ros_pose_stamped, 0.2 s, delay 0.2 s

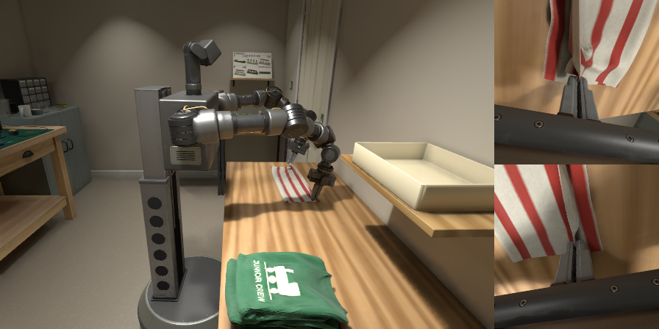R 581 -48 22, -24 -1 -97, 97 6 -24, 3. L 528 369 36, -38 -13 -91, -92 -6 39, 2. Base. Camera 278 -1145 566, 0 94 -34, 100 1 2
right_pose: {position: {x: 0.5815, y: -0.0482, z: 0.0217}, orientation: {x: -0.680, y: -0.723, z: 0.085, w: 0.082}}
right_gripper: {position: 0.0027}
left_pose: {position: {x: 0.5277, y: 0.3688, z: 0.0357}, orientation: {x: 0.720, y: -0.663, z: -0.099, w: 0.181}}
left_gripper: {position: 0.0025}
base: {forward: 0.0000, left: 0.0000, turn_left: 0.000}

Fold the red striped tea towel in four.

right_pose: {position: {x: 0.5869, y: -0.0472, z: 0.0216}, orientation: {x: -0.682, y: -0.725, z: 0.070, w: 0.064}}
right_gripper: {position: 0.0248}
left_pose: {position: {x: 0.5431, y: 0.3709, z: 0.0338}, orientation: {x: 0.724, y: -0.667, z: -0.084, w: 0.155}}
left_gripper: {position: 0.0247}
